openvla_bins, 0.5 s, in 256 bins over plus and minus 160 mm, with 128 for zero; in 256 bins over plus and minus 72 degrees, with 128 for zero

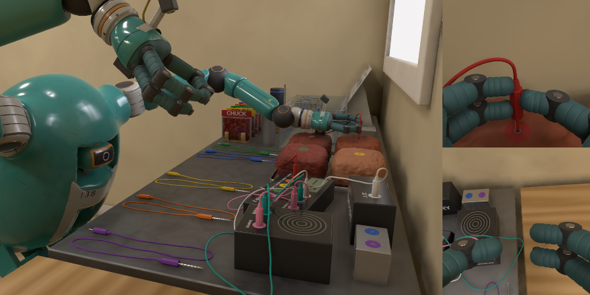R -25 -57 482, 72 69 -8, -35 25 -90, 22, tips 0 -20 130, 12 19 131, -12 19 131. L 416 -62 1082, 94 15 -31, -35 32 -88, 3, tips 0 11 129, 12 -10 130, -12 -10 130. Base. Camera 346, -1 -97 -26

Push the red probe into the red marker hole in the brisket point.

128 128 128 128 128 128 45 128 128 128 128 128 128 128 128 128 127 148 134 129 127 131 0 128 128 128 128 128 128 128 128 128 128 128 128
